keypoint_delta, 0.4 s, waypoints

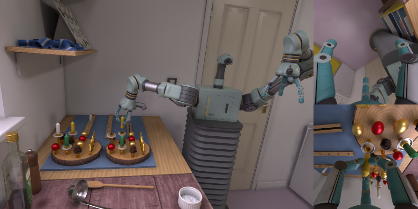R -160 394 1012, -26 96 9, -41 -3 -91, 12, tips 0 -13 146, 13 8 145, -12 7 145. L 586 150 859, 0 100 0, -100 0 1, 142, tips 0 82 147, 71 -41 147, -71 -41 147. Base. Camera 568, 2 27 96, 100 -8 0

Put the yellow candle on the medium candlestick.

R497512501500501488509502510t500517490i479486485m520488486 B500500500
